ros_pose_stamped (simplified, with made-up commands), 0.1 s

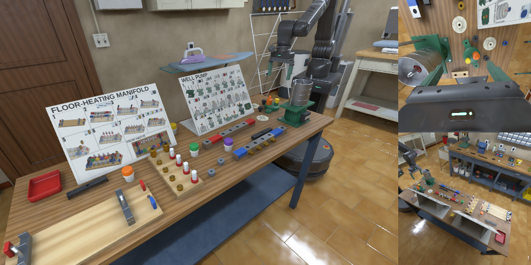R 620 -47 1004, 0 -1 -100, -18 -98 1, 107. Base. Camera 1655 383 1297, -59 -61 -52, -70 71 -4
pose: {position: {x: 0.6203, y: -0.0468, z: 1.0036}, orientation: {x: 0.996, y: -0.093, z: 0.001, w: 0.003}}
gripper: {position: 0.1070}
base: {forward: 0.0000, left: 0.0000, turn_left: 0.000}

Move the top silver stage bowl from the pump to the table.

pose: {position: {x: 0.6269, y: -0.0045, z: 1.0339}, orientation: {x: 0.996, y: -0.092, z: 0.000, w: 0.001}}
